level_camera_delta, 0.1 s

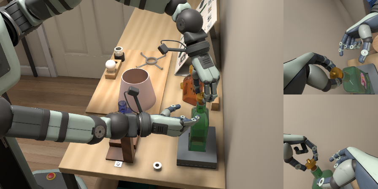R 95 557 586, 66 20 73, 74 0 -67, 34, tips 12 7 104, 12 71 105, 5 37 62, -8 34 56. L 141 534 627, 1 100 -1, -44 1 90, 25, tips 13 -20 104, 19 -58 105, 5 -58 105, -9 -37 47. Base. Camera 1545, -3 64 77, 100 5 0

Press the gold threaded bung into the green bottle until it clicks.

R500500500500500500501t500500500i500501500m500500500r500500500 L499507500500500500483t504466485i498518495m499517493r500501501 B500500500
